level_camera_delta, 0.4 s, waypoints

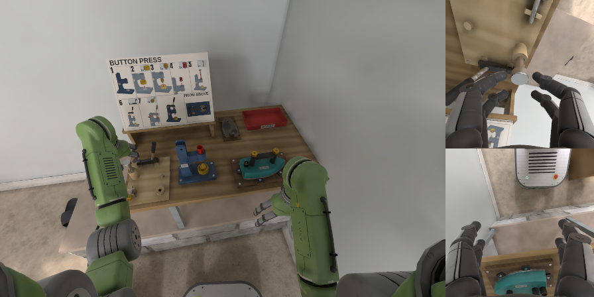R 188 611 230, 0 100 0, -100 0 -3, 126, tips 18 -74 147, 18 74 147, -18 74 147, -18 -74 147. L -400 596 464, -16 93 34, -90 0 -43, 41, tips 19 29 147, 18 -29 147, -18 -28 146, -18 29 146. Base. Camera 709, 0 75 66, 100 0 0

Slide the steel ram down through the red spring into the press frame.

R500500500500500500500 L500500500500500500469t500478494i500529491m500527493r500472492 B500500500
